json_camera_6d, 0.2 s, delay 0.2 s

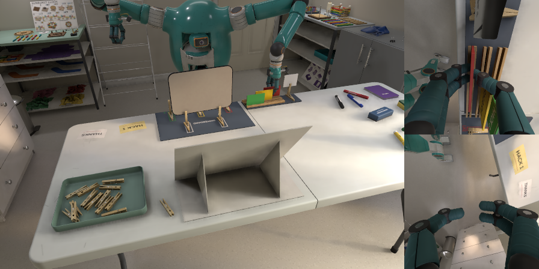R -417 -468 1370, 3 82 57, -14 56 -82, 24, tips 0 -21 129, 12 20 131, -12 20 131. L 391 -239 1494, 4 83 56, 23 54 -81, 0, tips 0 7 145, 12 -7 146, -12 -7 146. Base. Camera 1451, -3 -82 -57
{"right": {"position": [-0.417, -0.468, 1.370], "rotation": [0.990, 0.056, -0.128, -0.137, 0.563, -0.815], "gripper": 0.024, "thumb": [0.000, -0.021, 0.129], "index": [0.012, 0.020, 0.131], "middle": [-0.012, 0.020, 0.131]}, "left": {"position": [0.391, -0.239, 1.494], "rotation": [0.972, -0.162, 0.173, 0.234, 0.539, -0.809], "gripper": 0.000, "thumb": [0.000, 0.007, 0.145], "index": [0.012, -0.007, 0.146], "middle": [-0.012, -0.007, 0.146]}, "base": [0.000, 0.000, 0.000]}

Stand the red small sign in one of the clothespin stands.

{"right": {"position": [-0.417, -0.468, 1.370], "rotation": [0.990, 0.056, -0.128, -0.137, 0.563, -0.815], "gripper": 0.024, "thumb": [0.000, -0.021, 0.129], "index": [0.012, 0.021, 0.131], "middle": [-0.012, 0.021, 0.131]}, "left": {"position": [0.386, -0.285, 1.460], "rotation": [0.972, -0.162, 0.173, 0.234, 0.538, -0.810], "gripper": 0.000, "thumb": [0.000, -0.023, 0.125], "index": [0.012, 0.016, 0.133], "middle": [-0.012, 0.016, 0.133]}, "base": [0.000, 0.000, 0.000]}
